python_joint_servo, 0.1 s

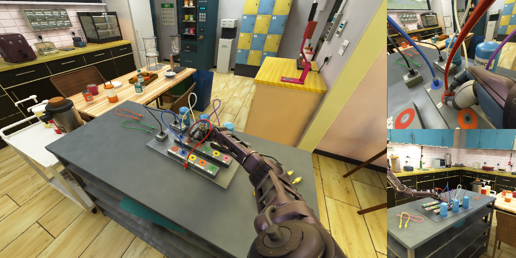R joints 32 49 -23 62 70 -34 40, 617 -403 56, 44 57 -70, 76 -64 -4, 4, tips 13 28 104, 13 52 106, 6 38 53, -8 36 46, -19 35 43. Torso joints 721. Base. Head -37 38. Camera 121 -55 595, 63 -47 -62, -60 -80 0
arm.servo_j([0.556, 0.861, -0.406, 1.088, 1.226, -0.596, 0.704])
arm.gripper.move(0.004)
arm.move_thumb(0.013, 0.028, 0.104)
arm.move_index(0.013, 0.052, 0.106)
arm.move_middle(0.006, 0.038, 0.053)
arm.move_ring(-0.008, 0.036, 0.046)
arm.move_little(-0.019, 0.035, 0.043)
torso.move(0.721)
base.move(0.000, 0.000, 0.000)
head.move(-0.642, 0.663)

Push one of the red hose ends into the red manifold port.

arm.servo_j([0.559, 0.862, -0.405, 1.084, 1.230, -0.597, 0.699])
arm.gripper.move(0.011)
arm.move_thumb(0.013, 0.022, 0.104)
arm.move_index(0.012, 0.058, 0.106)
arm.move_middle(0.006, 0.037, 0.055)
arm.move_ring(-0.009, 0.037, 0.047)
arm.move_little(-0.018, 0.034, 0.044)
head.move(-0.644, 0.663)
